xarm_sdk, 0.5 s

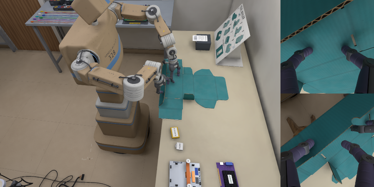R 418 -86 871, 23 35 -91, 50 76 42, 56, tips 0 -35 146, 0 37 147. L 488 57 819, 19 -10 -98, 42 91 -1, 58, tips 0 37 146, 0 -38 146. Base. Camera 471 -892 1822, -17 61 -78, 98 16 -9
right.set_servo_cartesian([418.4, -85.8, 870.8, 155.1, 0.1, 146.9])
right.set_gripper_position(374)
right.move_thumb(0.0, -35.1, 146.2)
right.move_index(0.0, 37.0, 146.7)
left.set_servo_cartesian([487.9, 56.5, 818.8, -179.6, 12.6, 155.0])
left.set_gripper_position(394)
left.move_thumb(0.0, 37.3, 145.9)
left.move_index(0.0, -37.8, 146.4)
base.move(0.0, 0.0, 0.0)

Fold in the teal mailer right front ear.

right.set_servo_cartesian([385.9, -145.0, 856.8, 146.3, 6.6, 156.0])
right.set_gripper_position(398)
right.move_thumb(0.0, -38.1, 146.2)
right.move_index(0.0, 37.2, 146.9)
left.set_servo_cartesian([484.2, 57.7, 807.5, -179.9, 12.0, 154.6])
left.set_gripper_position(293)
left.move_thumb(0.0, 35.3, 146.4)
left.move_index(0.0, -30.9, 147.4)
base.move(-0.2, 0.0, 0.0)
